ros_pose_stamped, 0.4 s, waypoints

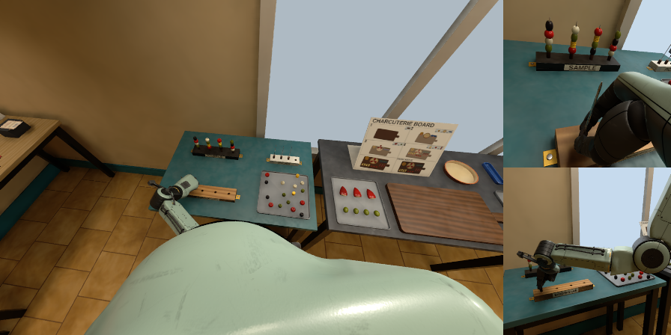R 648 145 66, 34 15 -93, 48 -88 3, 0, tips 20 42 148, 22 69 150, 8 54 75, -13 51 68. Base. Camera 97 -24 927, 53 -19 -83, -34 -94 0
pose: {position: {x: 0.6481, y: 0.1445, z: 0.0663}, orientation: {x: -0.951, y: -0.244, z: -0.186, w: 0.033}}
gripper: {position: 0.0000}
thumb: {thumb_x: 0.0202, thumb_y: 0.0422, thumb_z: 0.1480}
index: {index_x: 0.0218, index_y: 0.0688, index_z: 0.1498}
middle: {middle_x: 0.0080, middle_y: 0.0536, middle_z: 0.0754}
ring: {ring_x: -0.0135, ring_y: 0.0514, ring_z: 0.0676}
base: {forward: 0.0000, left: 0.0000, turn_left: 0.000}

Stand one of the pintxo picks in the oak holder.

pose: {position: {x: 0.6481, y: 0.1448, z: 0.0547}, orientation: {x: -0.951, y: -0.244, z: -0.185, w: 0.037}}
gripper: {position: 0.0004}
thumb: {thumb_x: 0.0224, thumb_y: 0.0531, thumb_z: 0.1449}
index: {index_x: 0.0235, index_y: 0.0581, index_z: 0.1463}
middle: {middle_x: 0.0079, middle_y: 0.0528, middle_z: 0.0765}
ring: {ring_x: -0.0135, ring_y: 0.0510, ring_z: 0.0678}
base: {forward: 0.0000, left: 0.0000, turn_left: 0.001}
